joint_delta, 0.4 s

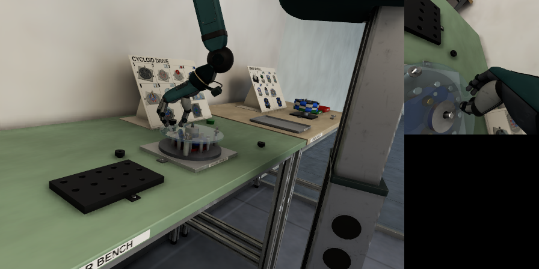R joints -10 80 122 -61 -24, 419 63 87, 13 -23 -96, 88 48 0, 28, tips 18 26 124, 24 69 125, 6 69 125. Torso joints 980. Base. Camera 16 809 297, 36 -89 -27, -91 -41 12

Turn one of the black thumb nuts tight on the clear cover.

R521505487487418503t498498500i500501500m500501500 B500500500
